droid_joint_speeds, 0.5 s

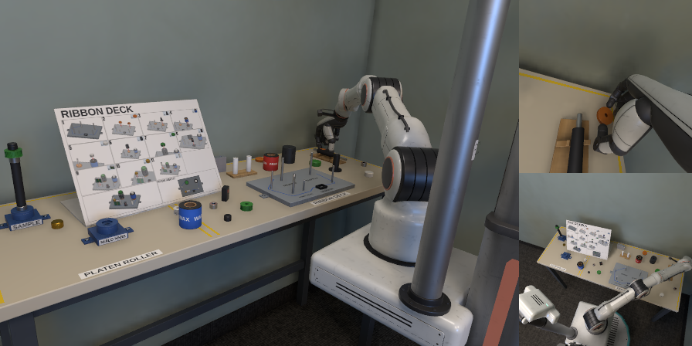R joints 46 63 42 4 44 -36, 711 -583 -2, 3 -2 -100, 87 -50 3, 28, tips 23 32 154, 23 101 156, 9 62 105, -14 57 93, -30 56 84. Torso joints 428. Base. Camera -260 811 450, 66 -68 -32, -70 -71 5

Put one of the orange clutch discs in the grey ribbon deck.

[0.00, 0.00, 0.00, 0.00, 0.00, 0.00, 0.86, 0.002, 0.014, 0.001, 0.003, -0.012, -0.001, 0.000, 0.000, 0.000, 0.000, 0.000, 0.000, 0.000, 0.000, 0.000, 0.000, 0.000, 0.000, 0.000]
